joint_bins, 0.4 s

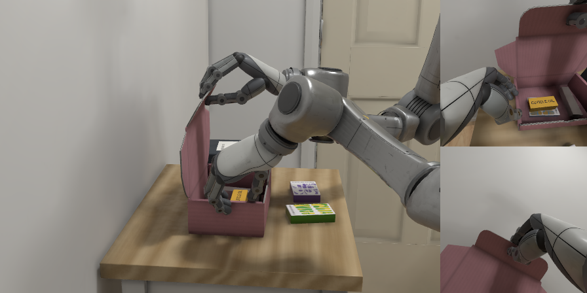R joints 1 23 -30 114 -65 -33 84, 597 -172 232, 86 9 -49, 50 -4 87, 0, tips 18 45 132, 22 60 135, 6 57 136, -11 55 132. L joints 29 22 -57 110 13 -70 86, 552 -50 80, -8 -49 -87, -99 -3 11, 30, tips 15 -28 134, 26 -76 136, 7 -73 135, -11 -74 132. Torso joints 806. Camera 644 935 449, -6 -96 -27, -100 6 0

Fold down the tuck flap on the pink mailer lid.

128 126 140 103 57 145 199 0 127 127 129 128 127 127 128 127 128 128 127 127 128 128 128 128 128 128 128 80 128 128 128 128 129 128 128 128 128 128 128 128 128
